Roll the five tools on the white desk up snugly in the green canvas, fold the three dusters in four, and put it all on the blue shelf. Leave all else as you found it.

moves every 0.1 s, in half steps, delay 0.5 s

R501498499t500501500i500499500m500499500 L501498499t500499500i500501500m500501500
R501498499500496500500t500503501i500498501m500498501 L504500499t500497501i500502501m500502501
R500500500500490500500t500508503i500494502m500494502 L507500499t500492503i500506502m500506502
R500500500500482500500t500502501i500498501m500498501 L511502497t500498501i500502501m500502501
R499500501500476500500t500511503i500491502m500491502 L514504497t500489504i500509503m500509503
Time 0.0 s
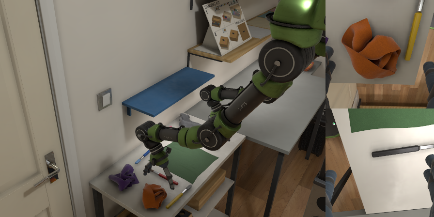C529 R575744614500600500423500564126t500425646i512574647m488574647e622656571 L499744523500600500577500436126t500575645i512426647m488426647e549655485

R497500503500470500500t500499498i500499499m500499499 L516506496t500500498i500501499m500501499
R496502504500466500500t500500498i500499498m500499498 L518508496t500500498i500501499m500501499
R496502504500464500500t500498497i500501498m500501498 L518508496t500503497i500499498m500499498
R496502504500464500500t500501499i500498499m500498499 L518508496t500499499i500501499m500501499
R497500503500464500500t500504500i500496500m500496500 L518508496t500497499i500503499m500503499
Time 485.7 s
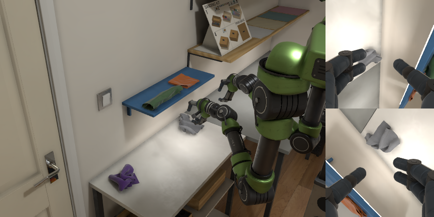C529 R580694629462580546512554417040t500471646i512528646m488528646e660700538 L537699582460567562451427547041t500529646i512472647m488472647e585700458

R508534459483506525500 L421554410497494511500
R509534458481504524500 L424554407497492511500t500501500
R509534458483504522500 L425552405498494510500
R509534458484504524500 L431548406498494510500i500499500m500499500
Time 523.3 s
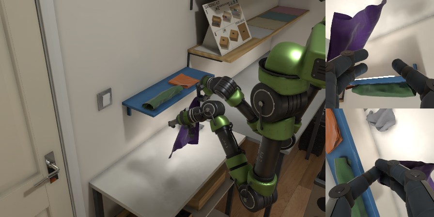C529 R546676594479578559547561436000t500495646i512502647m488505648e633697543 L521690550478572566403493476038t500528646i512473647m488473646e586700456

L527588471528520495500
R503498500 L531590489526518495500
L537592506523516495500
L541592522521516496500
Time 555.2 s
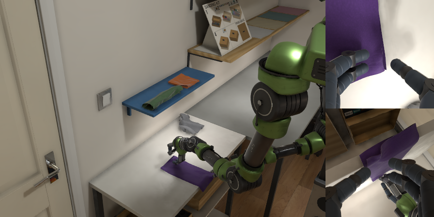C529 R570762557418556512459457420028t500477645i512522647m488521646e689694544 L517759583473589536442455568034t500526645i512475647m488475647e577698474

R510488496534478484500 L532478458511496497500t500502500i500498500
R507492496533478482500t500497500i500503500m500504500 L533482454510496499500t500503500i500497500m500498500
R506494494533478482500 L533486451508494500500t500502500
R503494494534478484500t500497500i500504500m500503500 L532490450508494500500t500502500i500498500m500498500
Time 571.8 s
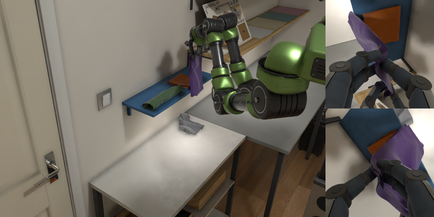C529 R550637655471591528535538414000t500490646i512504648m488507648e605665592 L539636636493590543437463568000t500507647i512493648m488494648e567650537

hold
hold
hold
hold
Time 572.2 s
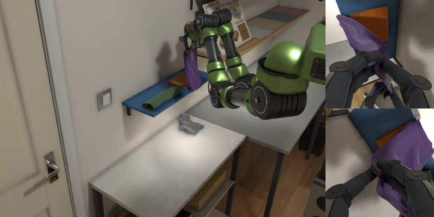C529 R544634659469591529536539415000t500490646i512504648m488507648e602661594 L532633640492589544437461567000t500507647i512493648m488494648e564645539

hold
L499500496
R496502499 L497500497
R493502501 L496500499
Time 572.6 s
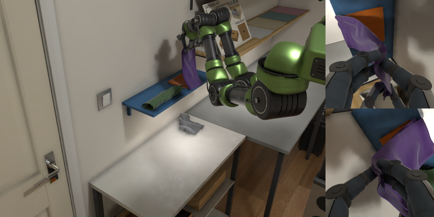C529 R543633660469590529536540416000t500490646i512504648m488507648e602660594 L531632641492589545437460567000t500507647i512493648m488494648e564644539

R489502505501500501500 L490498501
R483500508 L486498505
R480500511 L482498507
R476500512500498500500 L480500508
R476500512 L480500508
R480500511 L482500507
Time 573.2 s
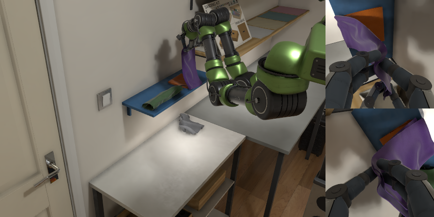C529 R542633661469590529536540416000t500490646i512504648m488507648e601660594 L530632642492589545437460567000t500507647i512493648m488494648e564644539

R484502507 L487498504
L492498500
hold
R497500497
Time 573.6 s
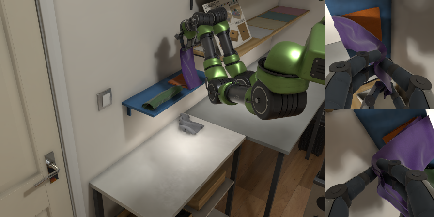C529 R539633663468590529537540416000t500490646i512504648m488507648e601658595 L528632644492589545437460567000t500507647i512493648m488494648e562641540

hold
hold
R491500503 L492500500
R486502508 L486500505
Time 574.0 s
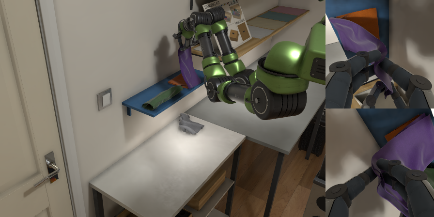C529 R537633664468590529537540416000t500490646i512504648m488507648e600657596 L526632645492589545437460567000t500507647i512493648m488494648e561640540

R480502511 L480502508
R479502512 L480502508
R483502508 L484500507
L490500501
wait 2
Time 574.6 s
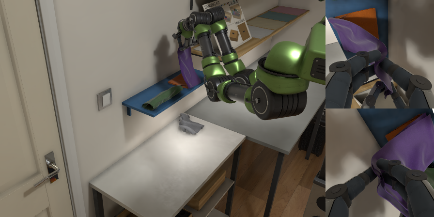C529 R536633665468590529537540416000t500490646i512504648m488507648e600656596 L525632646492589545437460567000t500507647i512493648m488494648e561639541

hold
hold
hold
hold
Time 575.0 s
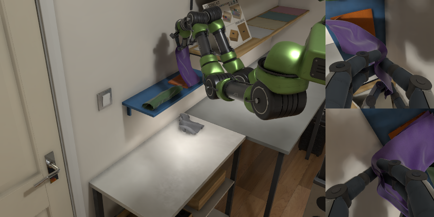C529 R534633667468590529537540416000t500490646i512504648m488507648e599655596 L523632648492589545437460567000t500507647i512493648m488494648e560637541

hold
R494512500 L494510497
R489522503501500501500 L490520501
R484534507 L483532505500498500500
R480542511500498500500 L480540508
R476548512 L477546511
R476550512500498500500 L476550512
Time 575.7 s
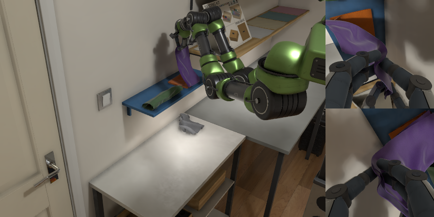C529 R534633667468590529537540416000t500490646i512504648m488507648e599655596 L523632648492589545437460567000t500507647i512493648m488494648e560637541

R474552514500498500500 L474550514
R474552514 L474550514
R474554514500498500500 L474550514
R476554512501498501500 L476552512
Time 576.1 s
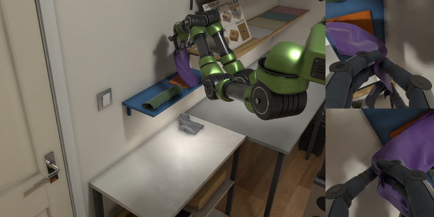C529 R532639669468590529538540417000t500490646i512504648m488507648e600657596 L520638650492589545437460567000t500507647i512493648m488494648e559638541

R477552511 L477550511500496500500
R480550511 L479550510
R483546508 L483544508
R486540505500500500500 L487538504
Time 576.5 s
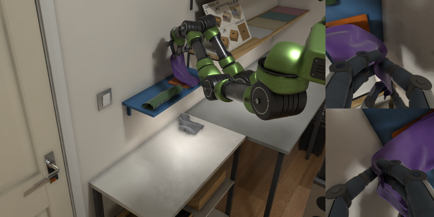C529 R528646672468590528539540417000t500490646i512504648m488507648e600658595 L516645653492589545437460567000t500507647i512493648m488494648e558638540

R490528501 L492526500501498501500
hold
hold
L499502493500498500500
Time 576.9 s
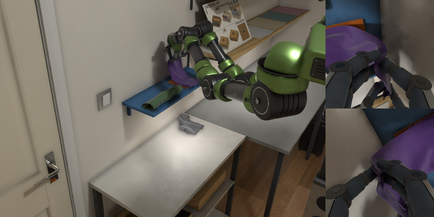C529 R525654674467590528540540418000t500490646i512504648m488507648e601660594 L513653655492589545436461566000t500507647i512493648m488494648e557637540

hold
hold
R506508489 L507508490500498500500
R514516483501500501500 L514514483
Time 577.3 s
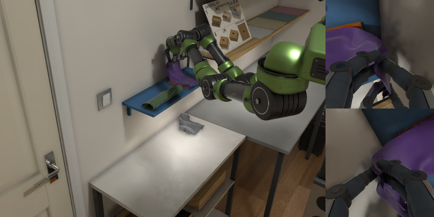C529 R524657675467590528540540418000t500490646i512504648m488507648e602661594 L512656656491589545436460566000t500507647i512493648m488494648e556637540

R523522478 L523522478501496501500
R527526474503498503500 L529524472503496503500
R533530471504498501500 L534528469503494503500
R536530468506496503500 L537528467504496504500
R539530465506496503500 L540528467504496504500
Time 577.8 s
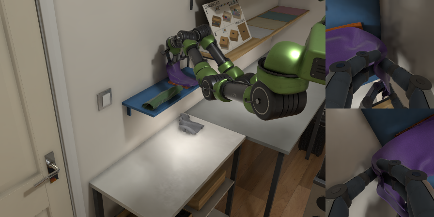C529 R525658674467590528540540418000t500490646i512504648m488507648e602662593 L513657655491589545436460565000t500507647i512493648m488494648e557639539

R540530464506496503500 L539528465504496504500
R540532464506498503500 L539528465506496503500
R539532465506498503500 L539528465506496503500
R537534467507496504500 L537530467507494504500
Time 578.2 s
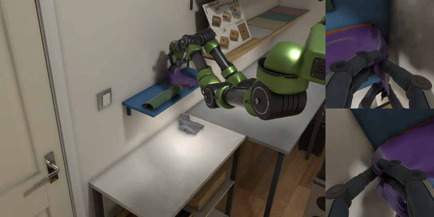C529 R529662671466589529541542419000t500490646i512504648m488507648e607669590 L518661652488588546435458563000t500507647i512493648m488494648e560648536

R537536467507496504500 L536530468506492506500
R536538468506496506500 L536534468506492506500
R536540468506496506500 L536534471506492506500
R534540469507496504500 L533536471506492506500
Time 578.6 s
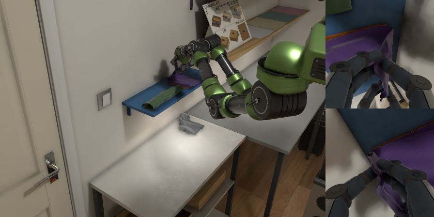C529 R536666666464588532542546421000t500490646i512504648m488507648e613676585 L524666647486586548435455561000t500507647i512493648m488494648e565658532

R530538471508496506500 L532534472507492507500
R527534474 L529530475
R522528476504498504500 L523524478504496504500
R514518483 L516516485
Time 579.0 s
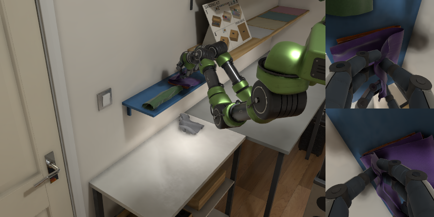C529 R541672662461586534542549424000t500490646i512504648m488507648e619683579 L529671643481584550433451557000t500507647i512493648m488494648e569666527

R507512490501500501500 L509508489501498501500
R503504494 L503502494
hold
hold
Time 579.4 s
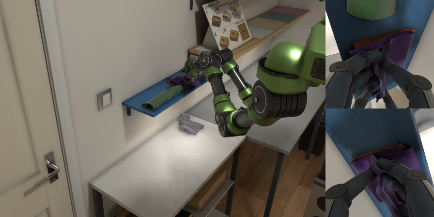C529 R546677658458583536542553427000t500490646i512504648m488507648e626688573 L534676640477582552433448553000t500507647i512493648m488494648e573672522

hold
R503496494 L503494494t500486493
R504494493t500511495i500492496m500492496 L506492492t500489495i500509496m500508496
R506492492t500500498i500504498m500502498 L507490490t500501498i500498498m500497498
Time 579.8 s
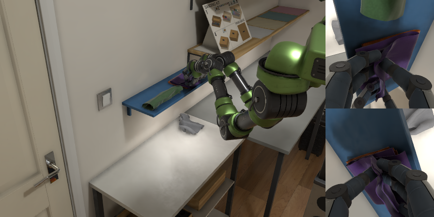C529 R547678657458583536542554427000t500490646i512504648m488506648e627690572 L535677639476582552433447552000t500507647i512493648m488494648e574673521

R509490492t500501499m500502499 L507490490t500501499i500500499m500499499
R509490492t500491499i500513498m500511499 L507490490t500510499i500490499m500490499
R510490490t500495500i500507500m500506500 L509490489t500505500i500495500m500495500
R509490489t500488500i500513500m500512500 L510490490t500512500i500488500m500489500
R507490490t500490500i500510500m500510500 L509492492t500511500i500489500m500489500
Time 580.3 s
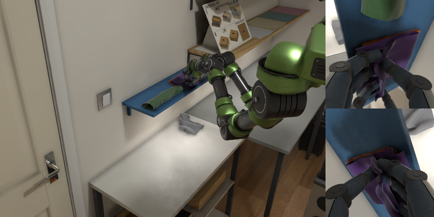C529 R547678657458583536542554427000t500490646i512505648m488507647e627690571 L535677639476582552433447552000t500508646i512493648m488493647e574673521

R506492492t500492500i500508500 L507494493
R504494493 L504496493
R507496490 L507496490
R513496487 L514496486
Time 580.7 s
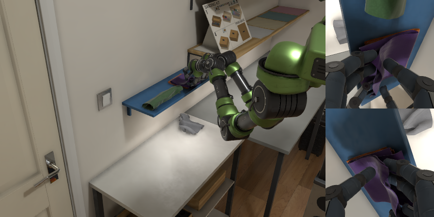C529 R549677656458583536542554427014t500484645i512515646m488515646e628690571 L536675637476582553433447552012t500515646i512486647m488486647e575674520

R520496481 L522496482
R526496478 L526496478
L520496481
R513498487
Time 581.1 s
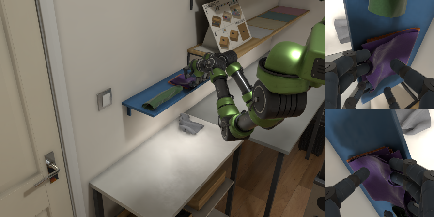C529 R549676655457583536542554427029t500476645i512522646m488523646e628690571 L537675637476582552433447552030t500524646i512477647m488477647e575674520

hold
hold
R500498497
hold
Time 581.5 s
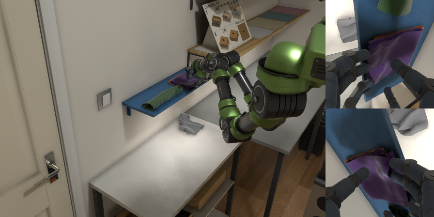C529 R553676653457583536542554427030t500476645i512522646m488523646e630692569 L541675634476582553433447552031t500525646i512477647m488477647e577676518

hold
hold
R500496494
L500498494
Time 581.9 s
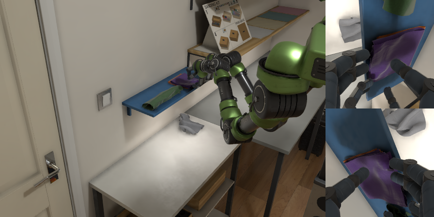C529 R553676652458583536542554427030t500476645i512522646m488523646e631692569 L541675634476582552433447552031t500525646i512477647m488477647e577676518

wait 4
R520494483500502500500t500499500i500501500 L508494473
R540492470501504499500t500498500i500503500m500502500 L515492446t500502500i500498500m500498500
R560492456501508499500 L520492420
R567496449503510497500t500498500i500503500m500503500 L521494401t500502500i500497500m500498500
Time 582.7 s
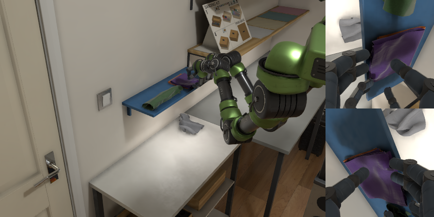C529 R553675652458583536542554427030t500476645i512522646m488523646e631692569 L541675634476582552433447552031t500525646i512477647m488477647e577676518

R566504447503512497500 L516502390503498497500
R557516450503512497500 L509510386503496494500t500501500m500498500
R546530455501512499500t500499500 L496524384503492492500
R535542461503512497500t500499500i500501500m500501500 L488532384503490489500t500501500i500499500
R525552465503514497500 L481540382503488486500t500501500
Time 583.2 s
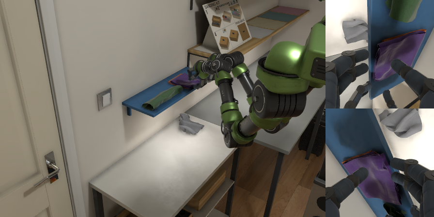C529 R559675648459583538541554426033t500474645i512525646m488525646e635694564 L543674626476582553433447552034t500526646i512475647m488475647e578681511

R519556465503512497500t500498500i500502500m500501500 L478544382504488485500t500502500i500499500m500499500
R515558466503512497500t500499500i500501500m500501500 L478546382504486485500
R513562468503512497500t500499500i500501500m500501500 L476546384504486485500i500499500m500499500
R509568469503512497500 L478548388506486483500
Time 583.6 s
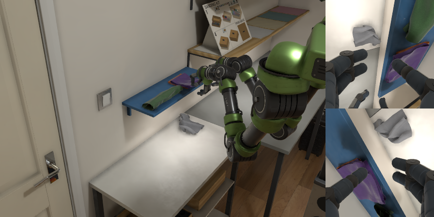C529 R568678641462583541536555424036t500473645i512526646m488526646e642697556 L544676609477581554430448549037t500527646i512474647m488474647e579690498

R506574472503514497500 L476552392507488482500
R499582473503514497500 L479558398512488478500
R492588474503514497500 L478562402516486473500
R485594476504514496500 L480566405517486469500
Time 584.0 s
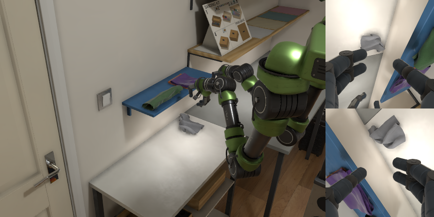C529 R571687636466583545532555423039t500472645i512527646m488527646e648699548 L541683591480582554423452543039t500529646i512473647m488473647e580696482

R481598477503512494500 L480566408520486466500
R479600478503514494500 L482568412520486466500
R479602478503514494500 L482568412520486466500
R478604483504514496500 L482570415520486466500
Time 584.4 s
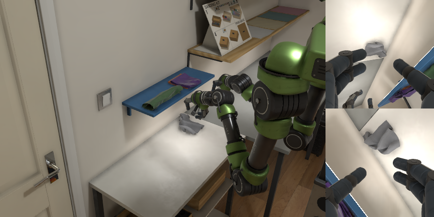C529 R572698633471583548527556421039t500471645i512528646m488528646e654700542 L538691575485581557416459536040t500529646i512472647m488472647e583699464

R476602487504514496500 L484570418520488466500
R470602495504514496500 L486572425523488469500
R463600505501514496500 L490572432526488472500
R454600516501514496500 L491572442529490475500
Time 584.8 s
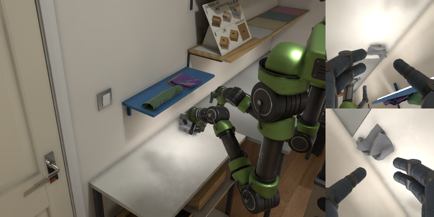C529 R569714629477582552523556420039t500471645i512528646m488528646e656700541 L535702561494576565408471525040t500529646i512472647m488472647e590699448

R449598525501514496500 L494574450532490475500
R447594532501514496500 L495572457533490476500
R449588533500512497500 L495566460533490479500
R454578530500510497500 L496558465529490483500
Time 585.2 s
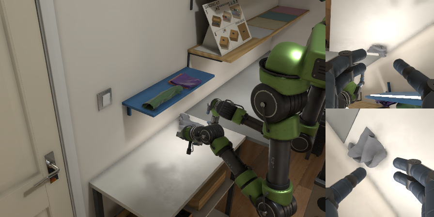C529 R565730628483582555518557420039t500471645i512528646m488528646e653700543 L532713549503569573402486517040t500529646i512472647m488472647e600697438

R461564526500508497500 L498548469523492486500
R474542517 L499532479
hold
R496508501 L500506494
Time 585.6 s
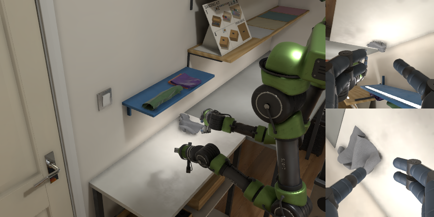C529 R557745632489582557513558419039t500471645i512528646m488528646e640698549 L531724542507555583401497511040t500529646i512472647m488472647e609694435

hold
hold
hold
hold
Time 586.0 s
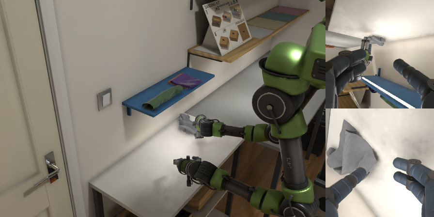C529 R551755636493582557510558419039t500471645i512528646m488528646e631695553 L531731538507544589400503507040t500529646i512472647m488472647e613693436

hold
R501500501 L503500500
R503502503 L503500503
hold
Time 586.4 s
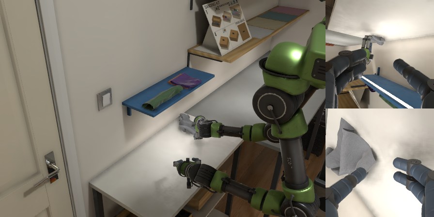C529 R551756636493582557510557419039t500471645i512528646m488528646e631695553 L530731537507544590400503507040t500529646i512472647m488472647e613693436

R501500501
L503500500
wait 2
R501498504497504506500
R500496508494508511500
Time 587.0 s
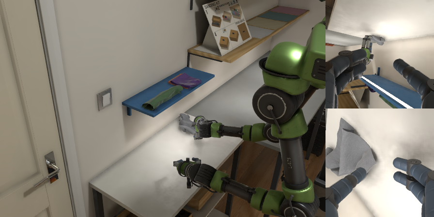C529 R551756636493582557510557419039t500471645i512528646m488528646e631695553 L531732538507544590400503507040t500529646i512472647m488472647e613693436

R498494516490514518500
R498494518487518521500
R498494521484520524500
R497494523484520527500t500501500m500499500
R497492525484520527500
R497492525484520527500
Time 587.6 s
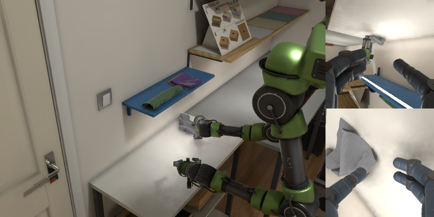C529 R551756637492583556507556418039t500471645i512528646m488528646e630695554 L531732538507544590400503507040t500529646i512472647m488472647e613693436

R498494524484520527500
R498494524484522527500
R498494524484522527500i500499500
R497492525484522527500
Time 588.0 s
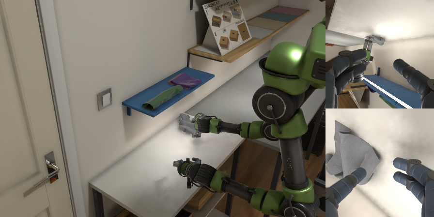C529 R550756640486586550491549413039t500472645i512528646m488527646e629694557 L531732538507544590400503507040t500529646i512472647m488472647e613693436

R497494525483520528500
R498494524483520528500t500501500
R498496524484520529500i500499500m500499500
R495500524484520527500
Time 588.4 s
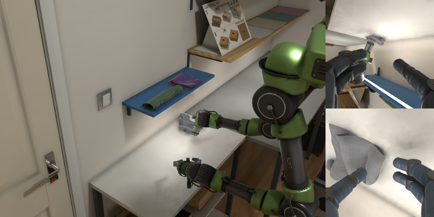C529 R549755644479587544475539411038t500472645i512528646m488527646e627693559 L531732538507544590400503507040t500529646i512472647m488472647e613693436

R493510524487520524500
R490518521487516521500
R487530518490514518500
R487534518491512514500
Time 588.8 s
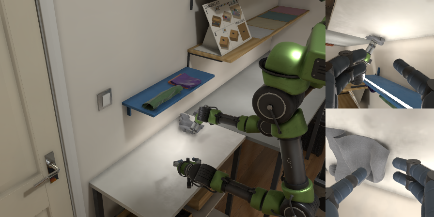C529 R548754648471587539460526412037t500473645i512527646m488527646e626692562 L531732538507544590400503507040t500529646i512472647m488472647e613693436

R487538515494508511500
R489534511496506507500
R493524507497504506500
hold
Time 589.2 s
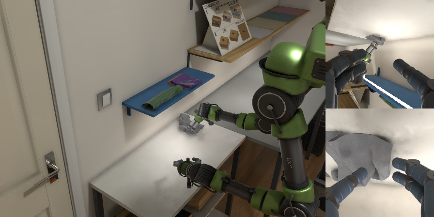C529 R546756652463586536449513415036t500473645i512526646m488526646e624690566 L531732538507544590400503507040t500529646i512472647m488472647e613693436

hold
Rt500504500i500496500m500496500
Rt500505500m500495500
Ri500496500
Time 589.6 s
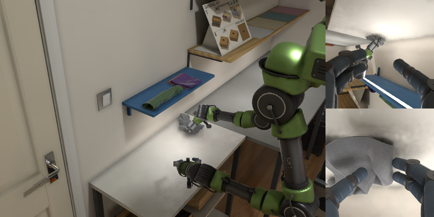C529 R544762654460585534444507417036t500473645i512526646m488526646e620688570 L531732538507544590400503507040t500529646i512472647m488472647e613693436

Rm500498500
Rt500503500i500498500m500497500
Rt500505500i500496500m500495500
Ri500496500
